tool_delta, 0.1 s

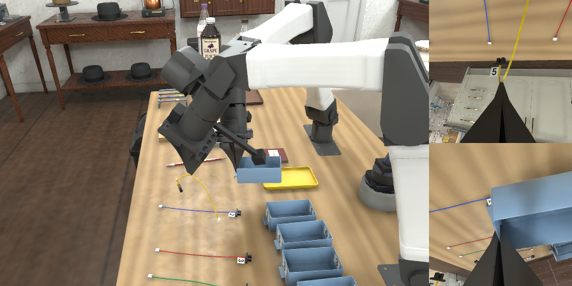R 39 456 677, 2 91 -42, 99 -8 -13, 1. L -58 400 590, -48 83 27, -37 9 -93, 0. Camera 558, -1 50 87, 100 3 0

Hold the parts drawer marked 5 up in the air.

R512492491500497515499 L490481466508494510500
